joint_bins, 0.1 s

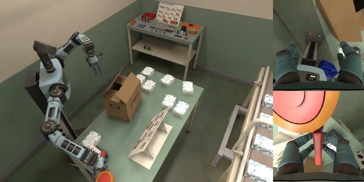R joints 89 108 -94 62 -75 84 -31, 241 -721 201, 16 13 -98, -95 28 -12, 15, tips 19 -17 130, 19 14 131, -19 14 130, -19 -17 130. L joints 121 12 -85 88 -60 101 5, 376 -28 441, 0 0 -100, 24 -97 0, 109, tips 19 63 131, 19 -63 132, -19 -63 131, -19 63 131. Torso joints 806. Base. Camera 371 -1240 1338, 19 67 -72, 94 -33 -6

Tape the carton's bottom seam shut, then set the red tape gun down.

128 128 128 128 128 128 128 0 128 128 128 128 128 128 128 128 128 128 128 128 128 128 128 128 128 128 128 251 128 128 128 128 128 128 128 128 128 128 128 128 128 131 145 119
